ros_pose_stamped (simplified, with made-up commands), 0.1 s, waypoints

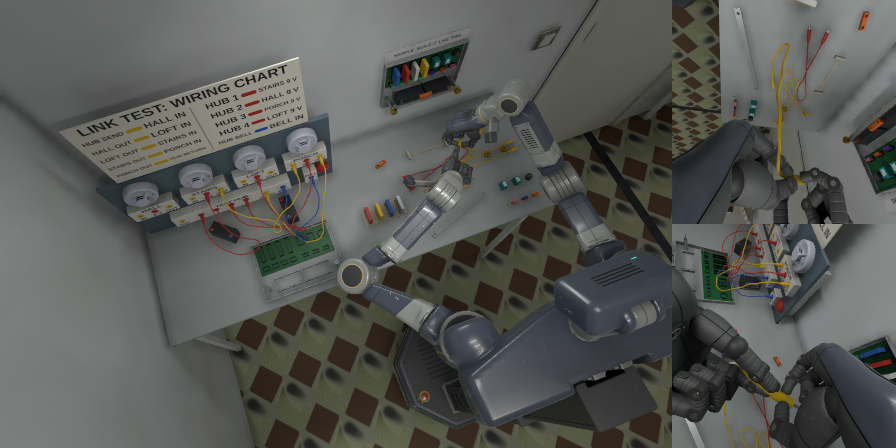R 596 -45 392, -15 -10 -98, 63 75 -18, 2, tips 18 34 106, 19 56 108, 6 45 63, -11 43 56, -22 42 51. L 571 -25 404, 78 -62 -1, 17 19 97, 0, tips 15 -39 125, 16 -55 126, 6 -45 64, -10 -42 57, -21 -41 52. Base. Camera 90 488 1474, 34 -10 -93, -34 -94 -3
right_pose: {position: {x: 0.5959, y: -0.0453, z: 0.3922}, orientation: {x: -0.343, y: -0.935, z: 0.075, w: 0.051}}
right_gripper: {position: 0.0023}
right_thumb: {thumb_x: 0.0176, thumb_y: 0.0336, thumb_z: 0.1063}
right_index: {index_x: 0.0187, index_y: 0.0565, index_z: 0.1082}
right_middle: {middle_x: 0.0063, middle_y: 0.0455, middle_z: 0.0626}
right_ring: {ring_x: -0.0105, ring_y: 0.0426, ring_z: 0.0556}
right_little: {little_x: -0.0222, little_y: 0.0418, little_z: 0.0508}
left_pose: {position: {x: 0.5714, y: -0.0249, z: 0.4035}, orientation: {x: 0.595, y: 0.390, z: 0.220, w: 0.667}}
left_gripper: {position: 0.0000}
left_thumb: {thumb_x: 0.0149, thumb_y: -0.0385, thumb_z: 0.1248}
left_index: {index_x: 0.0165, index_y: -0.0546, index_z: 0.1261}
left_middle: {middle_x: 0.0065, middle_y: -0.0449, middle_z: 0.0637}
left_ring: {ring_x: -0.0097, ring_y: -0.0420, ring_z: 0.0570}
left_little: {little_x: -0.0214, little_y: -0.0414, little_z: 0.0519}
base: {forward: 0.0000, left: 0.0000, turn_left: 0.000}

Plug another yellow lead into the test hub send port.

right_pose: {position: {x: 0.5954, y: -0.0448, z: 0.3923}, orientation: {x: -0.344, y: -0.935, z: 0.076, w: 0.051}}
right_gripper: {position: 0.0073}
right_thumb: {thumb_x: 0.0177, thumb_y: 0.0296, thumb_z: 0.1073}
right_index: {index_x: 0.0177, index_y: 0.0599, index_z: 0.1081}
right_middle: {middle_x: 0.0063, middle_y: 0.0455, middle_z: 0.0627}
right_ring: {ring_x: -0.0108, ring_y: 0.0428, ring_z: 0.0553}
right_little: {little_x: -0.0214, little_y: 0.0408, little_z: 0.0514}
left_pose: {position: {x: 0.5706, y: -0.0251, z: 0.4027}, orientation: {x: 0.595, y: 0.390, z: 0.220, w: 0.667}}
left_thumb: {thumb_x: 0.0159, thumb_y: -0.0450, thumb_z: 0.1228}
left_index: {index_x: 0.0175, index_y: -0.0471, index_z: 0.1241}
left_middle: {middle_x: 0.0065, middle_y: -0.0441, middle_z: 0.0641}
left_ring: {ring_x: -0.0099, ring_y: -0.0413, ring_z: 0.0574}
left_little: {little_x: -0.0210, little_y: -0.0414, little_z: 0.0519}
base: {forward: 0.0002, left: -0.0004, turn_left: 0.000}
